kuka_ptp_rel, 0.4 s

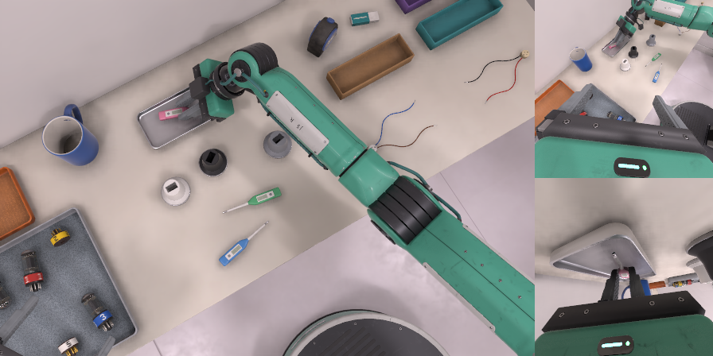R joints 59 2 -12 36 -128 70 117, 864 -89 20, 33 64 -69, -89 46 0, 18. L joints 46 47 -18 110 -95 85 -30, 609 253 271, 39 -64 -66, -91 -38 -18, 110. Torso joints 592. Camera 478 -1 988, 17 -13 -98, -63 -78 0

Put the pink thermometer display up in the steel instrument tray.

R: PTP_REL {A1 -0.05, A2 -0.04, A3 0.01, A4 -0.64, A5 0.16, A6 -0.43, A7 -0.52}
R: GRIP(11.3)
L: PTP_REL {A1 0.04, A2 -0.06, A3 -0.06, A4 -0.11, A5 -0.03, A6 0.01, A7 -0.04}
